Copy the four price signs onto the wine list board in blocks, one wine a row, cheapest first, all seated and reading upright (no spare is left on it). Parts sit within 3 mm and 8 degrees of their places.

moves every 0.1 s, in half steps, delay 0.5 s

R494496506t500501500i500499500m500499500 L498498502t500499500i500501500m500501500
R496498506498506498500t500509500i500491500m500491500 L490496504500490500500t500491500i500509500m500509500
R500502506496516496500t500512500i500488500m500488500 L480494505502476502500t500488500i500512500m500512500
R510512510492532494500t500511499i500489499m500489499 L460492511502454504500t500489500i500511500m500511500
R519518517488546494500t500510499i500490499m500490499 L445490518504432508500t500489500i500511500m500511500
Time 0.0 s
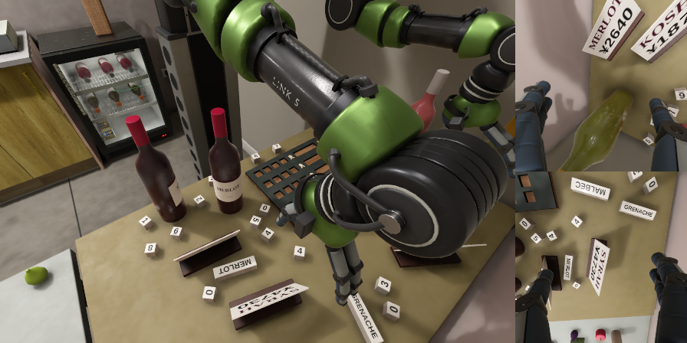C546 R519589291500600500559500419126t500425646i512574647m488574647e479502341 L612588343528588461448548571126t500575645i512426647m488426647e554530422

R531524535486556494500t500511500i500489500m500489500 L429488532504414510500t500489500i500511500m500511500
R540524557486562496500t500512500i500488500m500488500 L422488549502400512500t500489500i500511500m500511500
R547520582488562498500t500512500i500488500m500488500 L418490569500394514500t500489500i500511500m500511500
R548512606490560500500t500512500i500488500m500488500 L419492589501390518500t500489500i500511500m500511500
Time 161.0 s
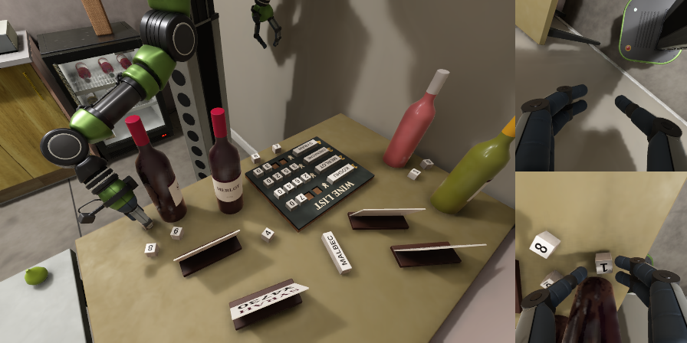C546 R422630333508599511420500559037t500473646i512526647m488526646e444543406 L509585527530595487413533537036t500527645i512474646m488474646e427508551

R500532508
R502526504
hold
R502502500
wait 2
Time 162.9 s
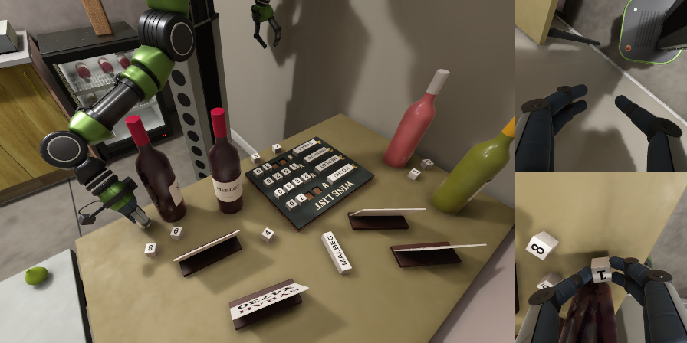C546 R421629332509599511418501557020t500482645i512519647m488519646e443543405 L509585527530595487413533537036t500527645i512474646m488474646e427508551

R610446434500426502500
R630474440500420502500
R642494443500412504500
R650512453500406504500
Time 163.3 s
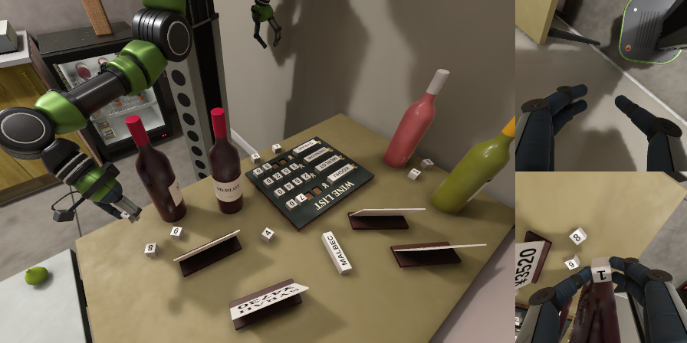C546 R424610324508599512407503537020t500482645i512518646m488519646e442541399 L509585527530595487413533537036t500527645i512474646m488474646e427508551

R655522463498400504500
R655532481498396502500
R656536495498392500500
R653536515498390500500
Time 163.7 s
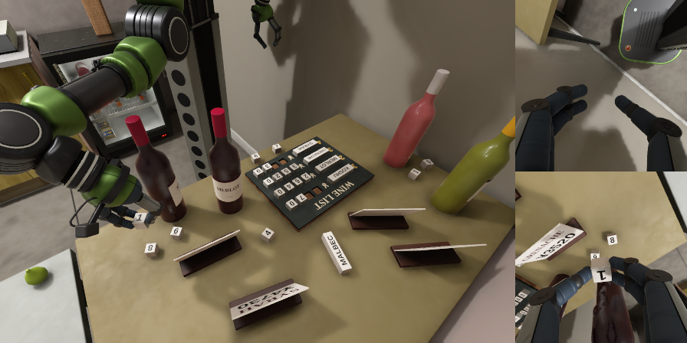C546 R442599312500599513400501494020t500482645i512518646m488519646e446536387 L509584527530595487413533537036t500527645i512474646m488474646e427508551

R651534531498390498500
R646534551500390498500
R640532565500390498500
R633532580500390500500
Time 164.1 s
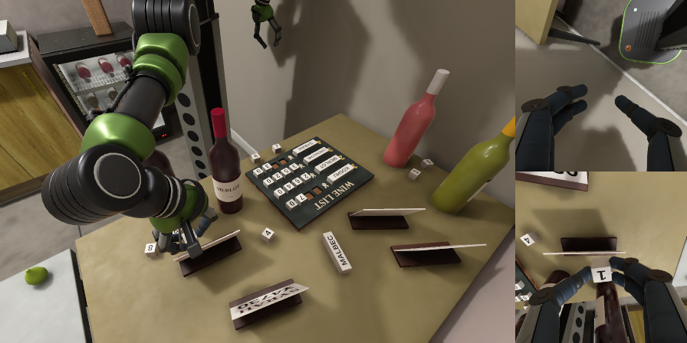C546 R468603305490599510421498438020t500482645i512518646m488519646e458528373 L509585526530595487413532537036t500527645i512474646m488474646e427508551

R625530590500390500500
R613530598502390500500
R604528603502390500500
R592528605502388500500
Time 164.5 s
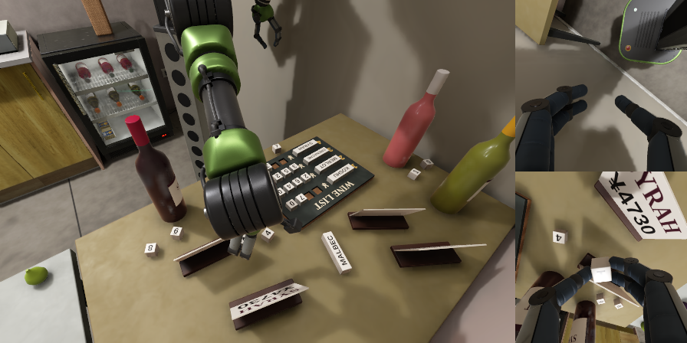C546 R495609308486599501477498403020t500482645i512518646m488519646e475522368 L509585526530595487413532537036t500527645i512474646m488474646e427508551

R582526605500388500500
R567526602500388500500
R557526598500390502500
R545526591500390502500
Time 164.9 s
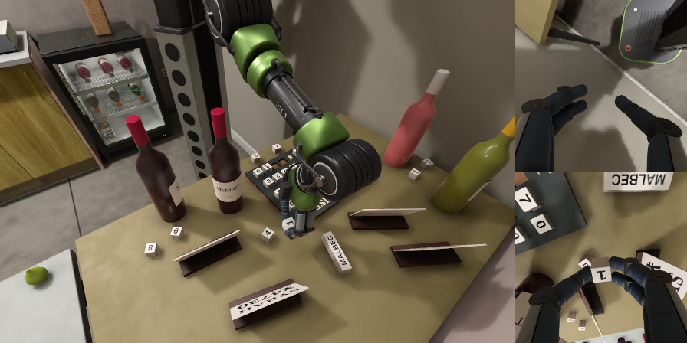C546 R518615323488599492544498410020t500482645i512518646m488519646e489525378 L509585527530595488413532537036t500527645i512474646m488474646e427508551

R535524583500392502500
R522524571500398500500
R514522560500408500500
R508518546500426500500
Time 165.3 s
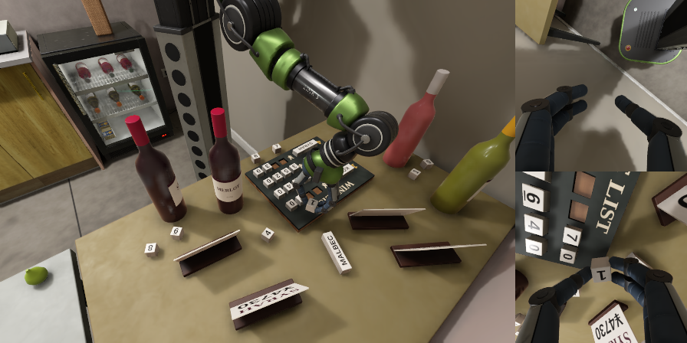C546 R533621341495599487591499459020t500482645i512518646m488519646e493533395 L509585527530595487413532537036t500527645i512474646m488474646e427508551

R503512532500446500500
R503506516500470500500
R500502506500486498500
hold
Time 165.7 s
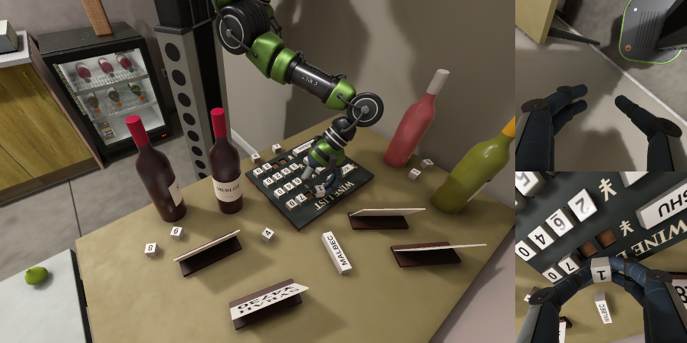C546 R541625356503599486597500524020t500482645i512518646m488519646e487540410 L509585527530595487413532537036t500527645i512474646m488474646e427508551

hold
hold
hold
hold
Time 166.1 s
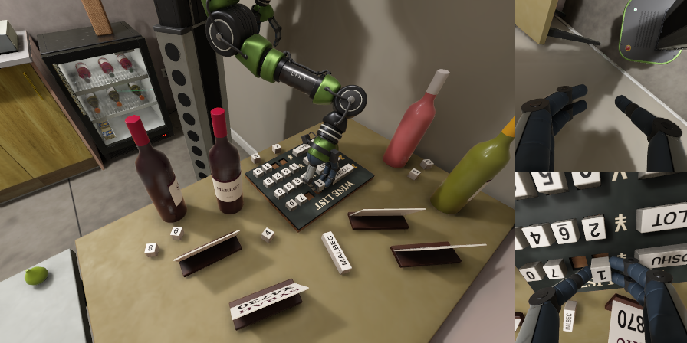C546 R542628363508599489582500558020t500482645i512518646m488519646e480543416 L509585527530595487413532537036t500527645i512474646m488474646e427508551

hold
R498500500
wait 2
R498500500500502500500
R498500500500504500500
R498504500
R498508500
R498512500500502500500
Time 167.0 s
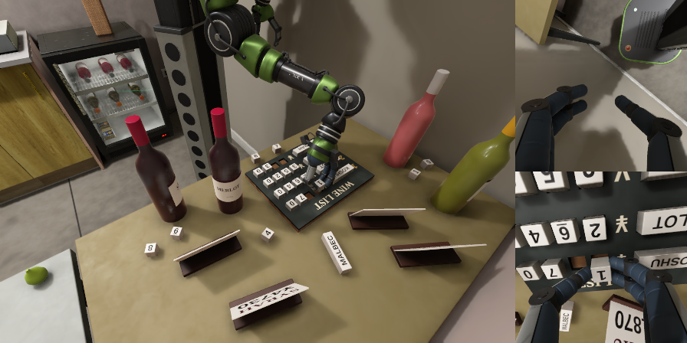C546 R542628363509599489581500559020t500482645i512518646m488519646e479543417 L509585527530595487413532537036t500527645i512474646m488474646e427508551

R498512500
R498510500
R498506502
hold
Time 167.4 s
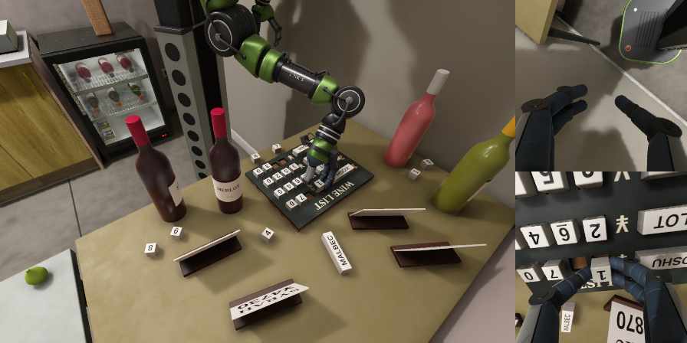C546 R542629362508599489582500558020t500482645i512518646m488519646e480543416 L509585527530595487413532537036t500527645i512474646m488474646e427508551

hold
hold
R500502500t500507497i500493498m500494498
R500504500t500503499i500497499m500497499
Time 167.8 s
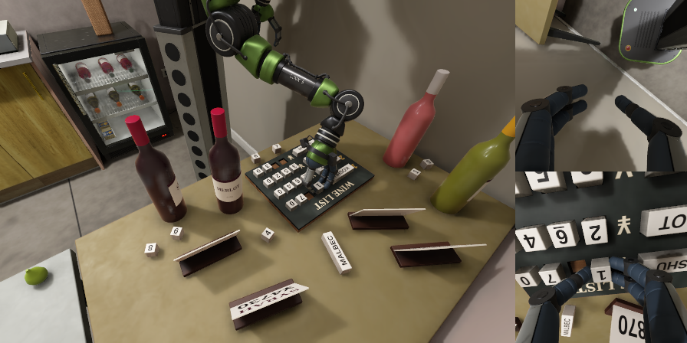C546 R541631362508599488582500557020t500482645i512518646m488519646e480543416 L509585527530595487413532537036t500527645i512474646m488474646e427508551

Rt500499500i500501500m500501500
R498500500t500499500i500502500m500502500
R500488500500498502500t500498500i500504501m500503500
R498472498502496502500t500497500i500505501m500504500
R490460486504492502500t500494500i500506500m500505500
R471456471504488504500t500494500i500505500
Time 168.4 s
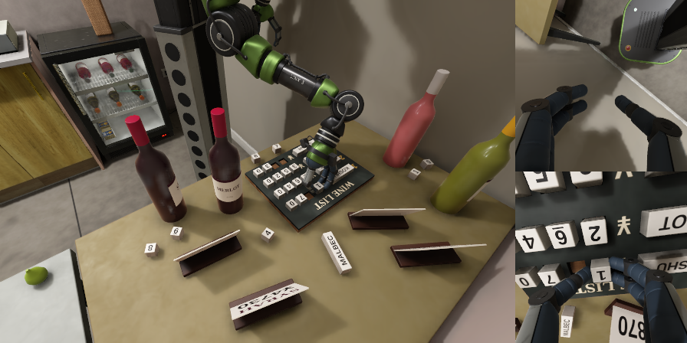C546 R541631362508599489582500557020t500481645i512518646m488519646e481543416 L509585527530595487413532537036t500527645i512474646m488474646e427508551

R450462450506484504500m500503500
R432472432506482506500
R415488417506480506500
R407498409506478506500
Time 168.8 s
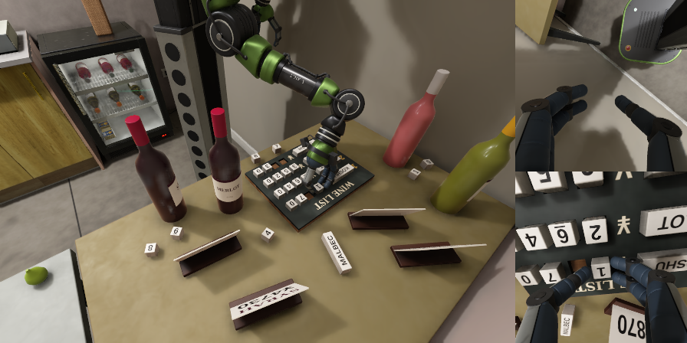C546 R542629362508599489581500558026t500479645i512521646m488522646e480543416 L509585527530595487413532537036t500527645i512474646m488474646e427508551

R401510405504478506500
R401520405504478506500
R407528413502480506500
R417532423502482506500
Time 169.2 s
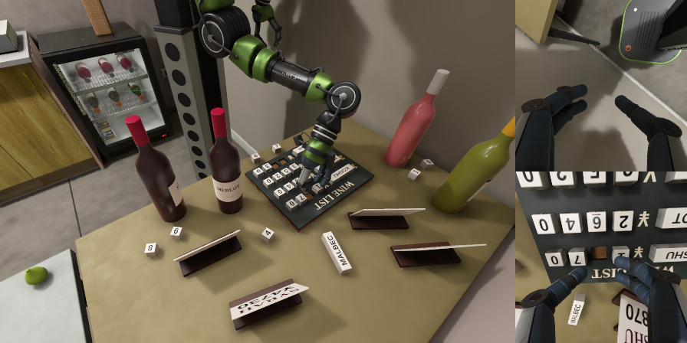C546 R534623355506600493576499565036t500473645i512526646m488526646e475544416 L509585527530595487413532537036t500527645i512474646m488474646e427508551

R436530442502486506500
R457526459500490504500
R477514479
hold
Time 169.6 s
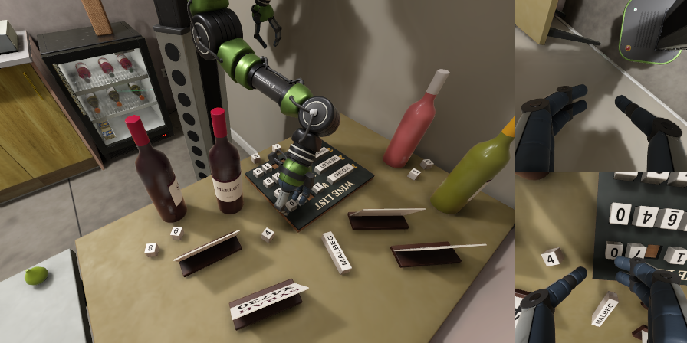C546 R517624338503600498567499574037t500473645i512526646m488526646e471544413 L509585527530595487413532537036t500527645i512474646m488474646e427508551

R498500500
hold
hold
hold
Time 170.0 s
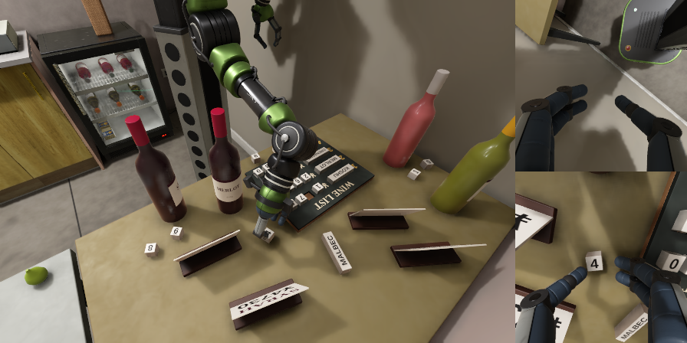C546 R505629326501600501559499580037t500473645i512526646m488526646e470543408 L509585527530595487413532537036t500527645i512474646m488474646e427508551

R500516502
R500530502
R500528502
hold
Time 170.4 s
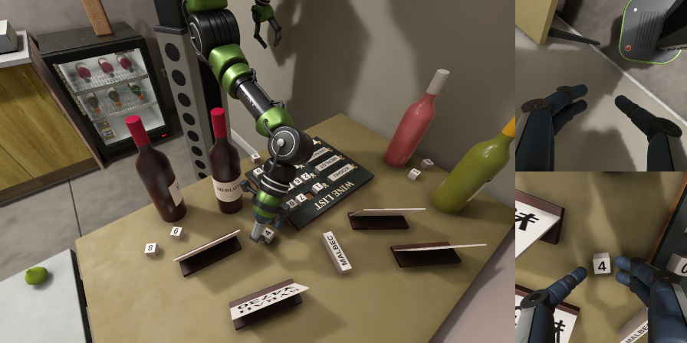C546 R504630325500600500559500581037t500473645i512526646m488526646e470543407 L509585527530595487413532537036t500527645i512474646m488474646e427508551

hold
hold
R498500504t500503500i500496500m500496500
R498502504t500511500i500489500m500488500
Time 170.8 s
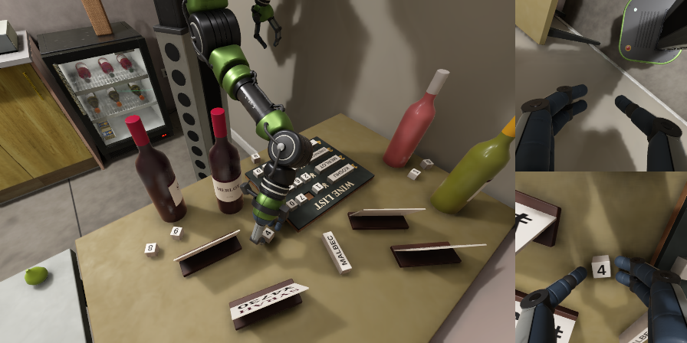C546 R504633325500600500559500581037t500473645i512526646m488526646e471543406 L509585527530595487413532537036t500527645i512474646m488474646e427508551

Rt500511500i500489500
R500500502500504500500t500501500i500499500m500499500
R504492504502522500500t500504499i500497499m500497499
R506486510502544498500t500508497i500494498m500494498
R513474518502572496500t500509497i500493498m500493498
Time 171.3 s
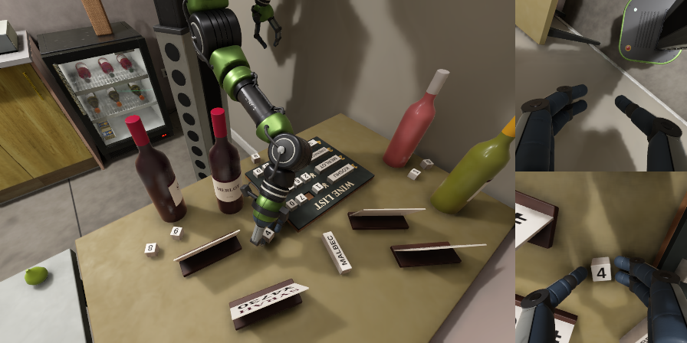C546 R504635326500600500559500581033t500474645i512524646m488525646e471543406 L509585527530595487413532537036t500527645i512474646m488474646e427508551

R517464527502594494500t500509497i500492498m500492498
R523456539504606490500
R528454551504610488500
R528456561501612484500
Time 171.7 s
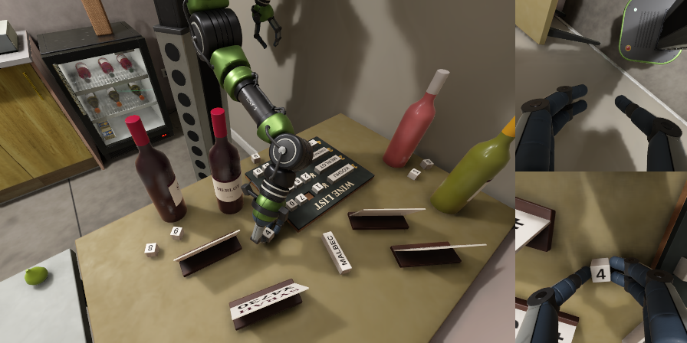C546 R504634326500600500564499576022t500480645i512519646m488519647e472543405 L509585527530595487413532537036t500527645i512474646m488474646e427508551

R528460571501612482500
R527470581499612480500
R527478589497612482500
R523488599497612484500
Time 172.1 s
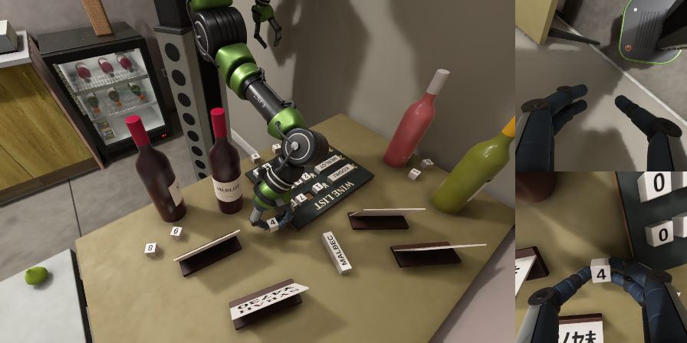C546 R507628331506600500595495530020t500481645i512518647m488518647e475541403 L509585527530595487413532537036t500527645i512474646m488474646e427508551

R520494605498612488500
R514498610502612492500
R510498612508612496500
R508496616514612498500
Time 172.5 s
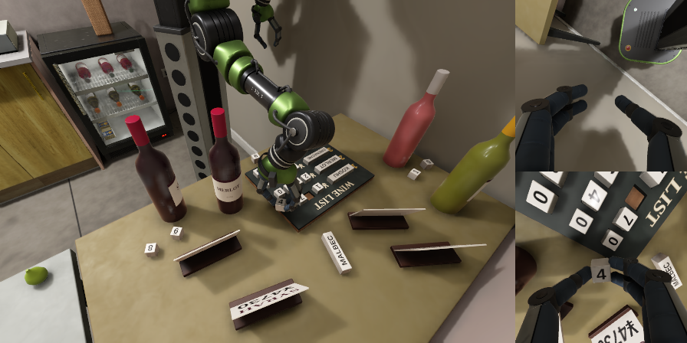C546 R513622343514599492592484464020t500481645i512518647m488518647e472543407 L509585527530595487413532537036t500527645i512474646m488474646e427508551

R506494616520612499500
R506498610522612497500
R505506602522612495500
R507520588520612493500
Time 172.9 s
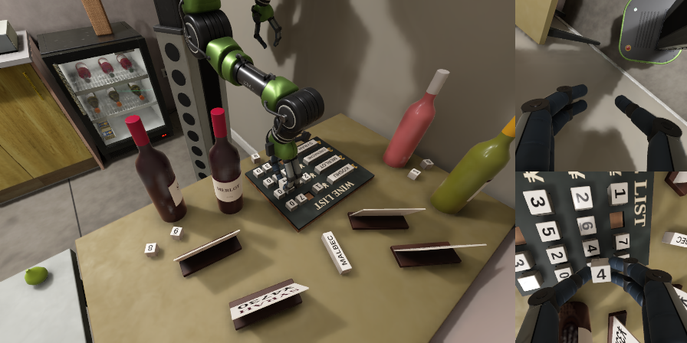C546 R516621361511598481547478415020t500481645i512518647m488518647e464546419 L509585527530595487413532537036t500527645i512474646m488474646e427508551

R509530574518608493500
R508536552514594494500
R507534534510574494500
R505524518504544494500
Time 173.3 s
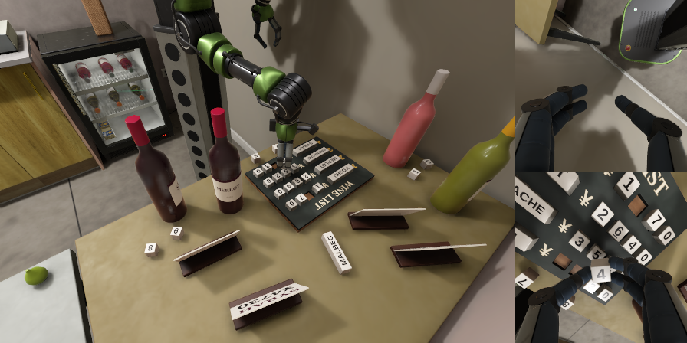C546 R517620381500599488482488402020t500481645i512518647m488518647e456547429 L509585527530595487413532537036t500527645i512474646m488474646e427508551

R502512508502520496500
hold
hold
hold
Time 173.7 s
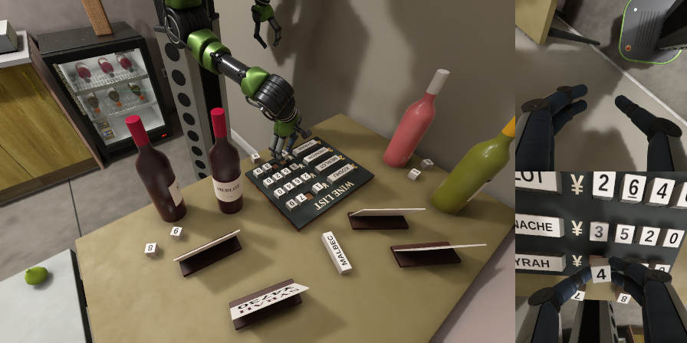C546 R518626393498600499428498431020t500481645i512518647m488518647e447546438 L509585527530595487413533537036t500527645i512474646m488474646e427508551

hold
hold
R500502498
R500504496
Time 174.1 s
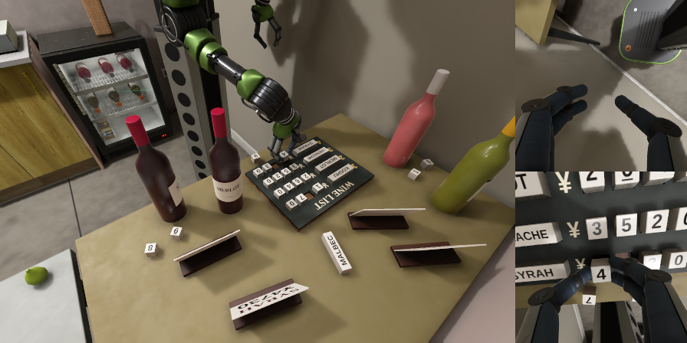C546 R518628394500600500419500441020t500481645i512518647m488518647e444545440 L509585527530595487413532537036t500527645i512474646m488474646e427508551

R500508496
R502508498
R502508500
R500508500
R500510500
R500510500
R500508500
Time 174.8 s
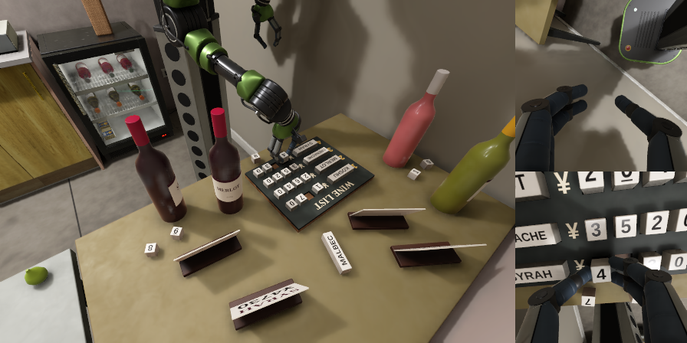C546 R518629394500600500419500441020t500481645i512518647m488518647e445545440 L509585527530595487413532537036t500527645i512474646m488474646e427508551

hold
hold
R500502500t500506498i500494498m500494498
R500504500t500502499i500498499m500498499
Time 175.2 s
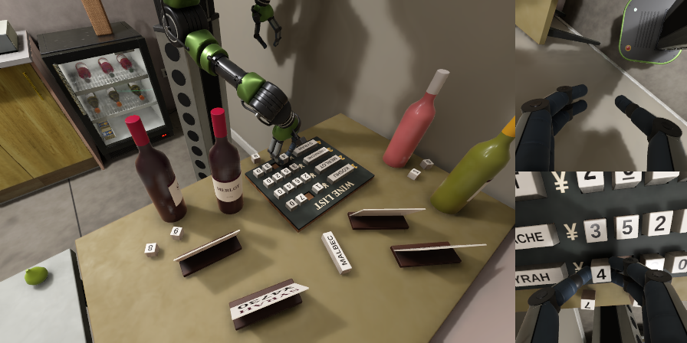C546 R518630394500600500419500441020t500481645i512518647m488518647e445545439 L509585527530595487413532537036t500527645i512474646m488474646e427508551

Rt500499500i500501500m500501500
R500500502500498500500t500498500i500502500m500502500
R496488504498482500500t500497500i500504500m500504500
R490474510496460498500t500496500i500505500m500505500
R485460525494432494500t500494500i500507500m500507500
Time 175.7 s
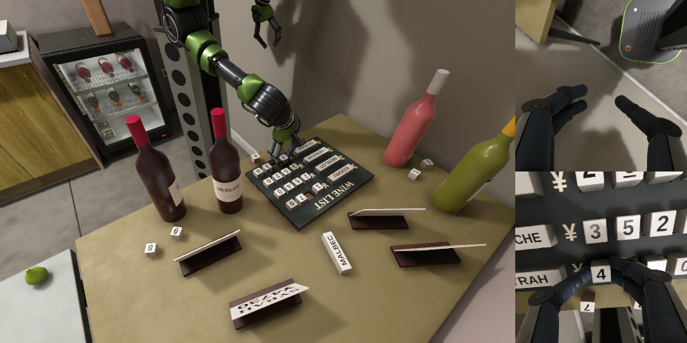C546 R518631394500600500419500441020t500481645i512518647m488518647e445545439 L509585527530595487413533537036t500527645i512474646m488474646e427508551

R481458539494410492500t500496500
R480468553494394490500
R482484561496390490500i500501500
R486506561500388490500
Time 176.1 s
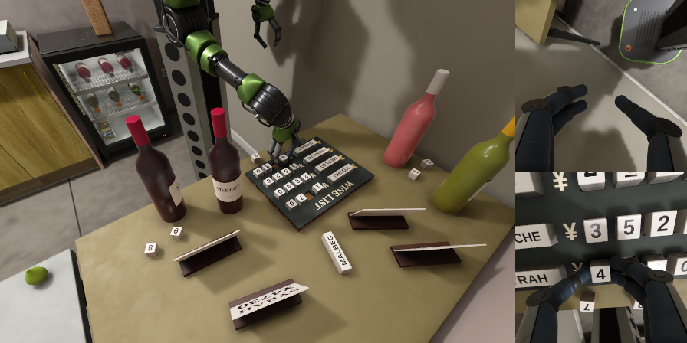C546 R518631394500600500421500439025t500478645i512520646m488520646e445545439 L509585527530595487413532537036t500527645i512474646m488474646e427508551

R492524556502392492500
R495532544504408492500
R499532532504430494500
R501522518504458498500
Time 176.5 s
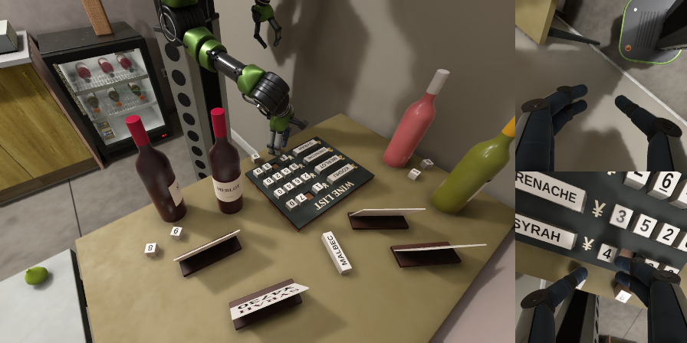C546 R515624400505600497459499409036t500473645i512526646m488526646e443545440 L509585527530595487413532537036t500527645i512474646m488474646e427508551

hold
hold
R500500500500500500500
hold
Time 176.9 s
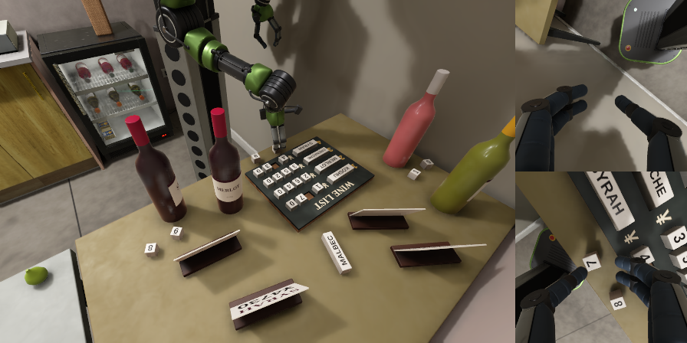C546 R513627410512599502524499403037t500473645i512526646m488527646e443545438 L509585527530595487413533537036t500527645i512474646m488474646e427508551

R500504500
R500520502500498500500
R500534502500496500500
R502530502
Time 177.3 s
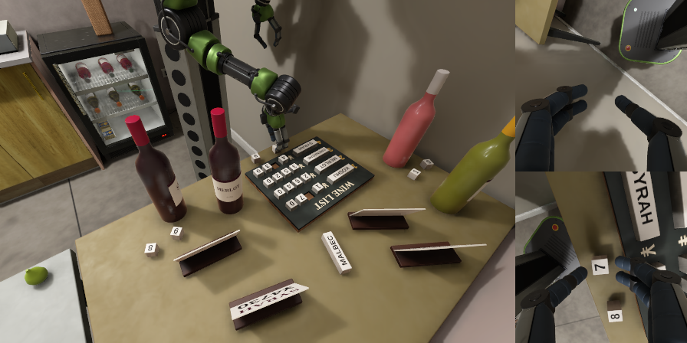C546 R513630412512599506541500409037t500473645i512526646m488527646e445546436 L509585527530595487413532537036t500527645i512474646m488474646e427508551

R502516502
hold
hold
hold
R500502500t500507500i500492500m500492500
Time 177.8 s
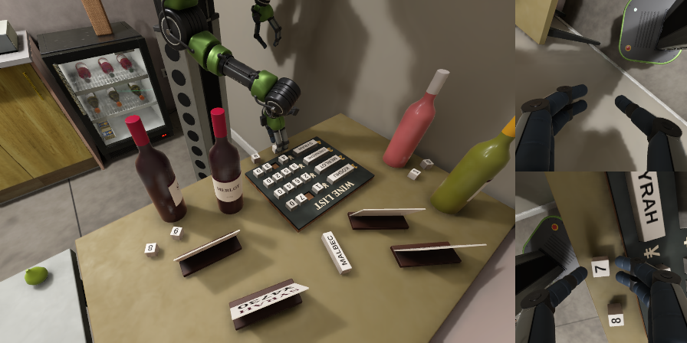C546 R513632413512599506542500409037t500473645i512526646m488527646e445546435 L509585527530595487413533537036t500527645i512474646m488474646e427508551

R500502500500498500500t500511500i500489500m500488500
Rt500508500i500492500m500492500
R500500500500496500500t500503499i500497499m500497499
R498500500498484500500t500505498i500496498m500496498
R496498500496464498500t500509497i500494498m500494498
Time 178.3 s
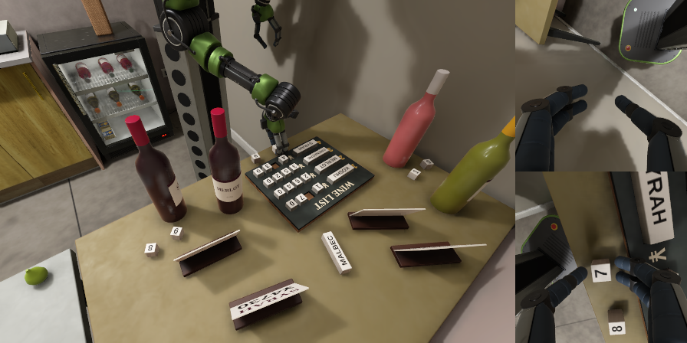C546 R513635413513599506543500410036t500473645i512526646m488527646e446546435 L509585527530595487413532537036t500527645i512474646m488474646e427508551

R492496498494438496500t500508497m500494498
R490492496494416496500t500508497i500493498m500493498
R488490494494400494500
R486490490494394494500
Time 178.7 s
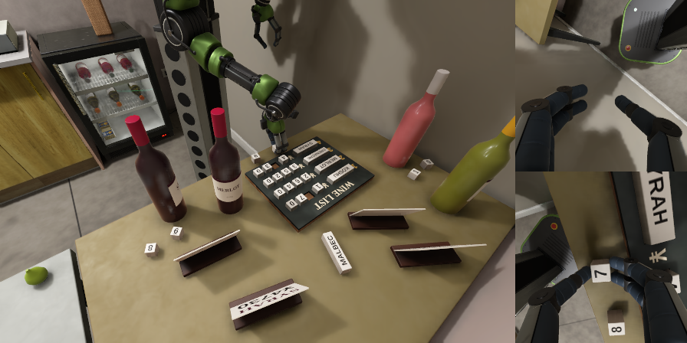C546 R513635413512599506544500410022t500480645i512519647m488519647e446546434 L509585527530595487413532537036t500527645i512474646m488474646e427508551

R484490487496390496500
R483488483498388498500
R487484476500388502500
R489478470500388504500
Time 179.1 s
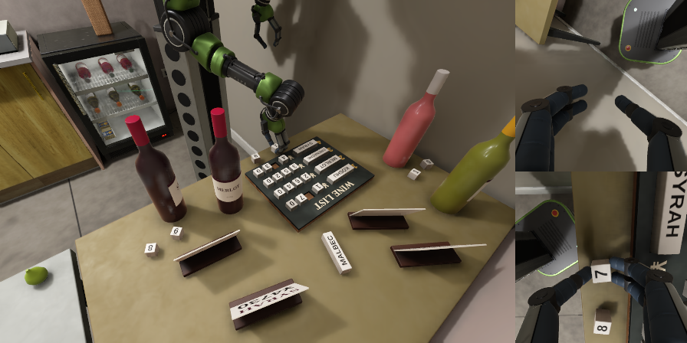C546 R512634413512599507570496429020t500482644i512519646m488519646e447546433 L509585527530595487413532537036t500527645i512474646m488474646e427508551

R493474466498388506500
R495470464498388506500
R497470462496388506500
R499472460496388504500
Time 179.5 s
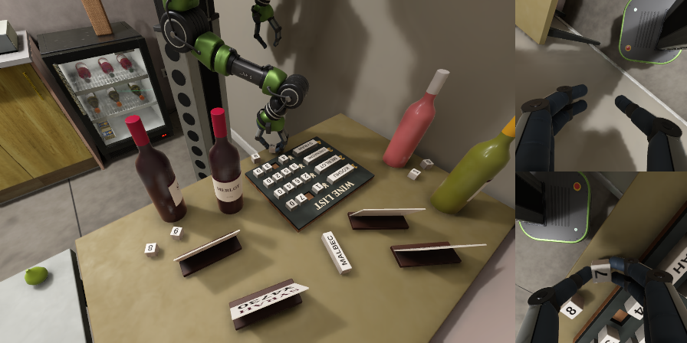C546 R509632410509599512599492487020t500482644i512519646m488519646e447546432 L509585527530595487413532537036t500527645i512474646m488474646e427508551

R503476460494388504500
R509482460496388502500
R511494464496388502500
R515504465496388500500
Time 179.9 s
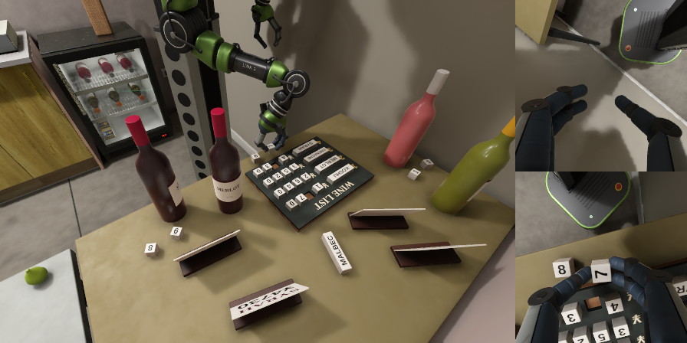C546 R508628405498599514585494553020t500482644i512519646m488519646e446546432 L509585527530595487413532537036t500527645i512474646m488474646e427508551

R515514469496392500500
R513520474498400498500
R511522482498418498500
R508520488500438498500
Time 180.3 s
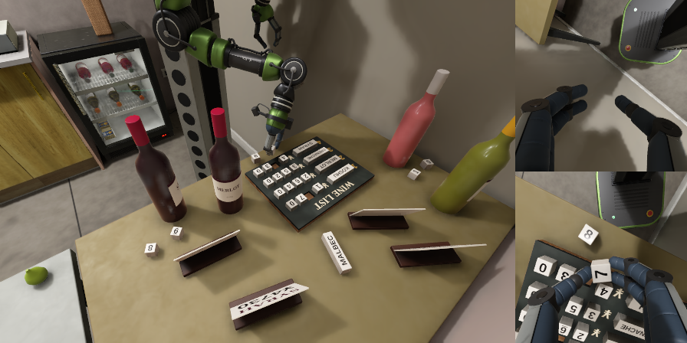C546 R508624397488599506531498595020t500482644i512519646m488519646e441545433 L509585527530595487413532537036t500527645i512474646m488474646e427508551

R506512494500464498500
R502506496
hold
hold
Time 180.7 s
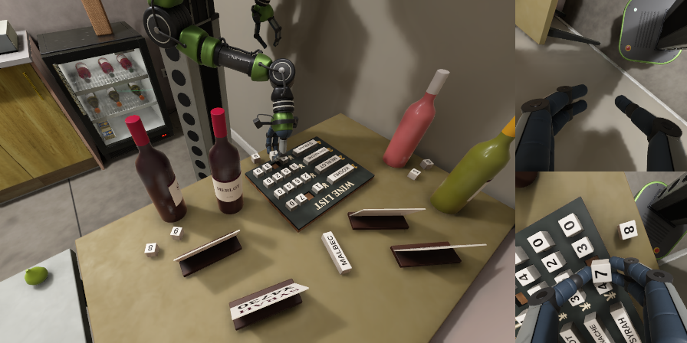C546 R511625391486599496466499594020t500482644i512519646m488519646e435544435 L509585527530595487413532537036t500527645i512474646m488474646e427508551

hold
hold
R498500500
R498502498
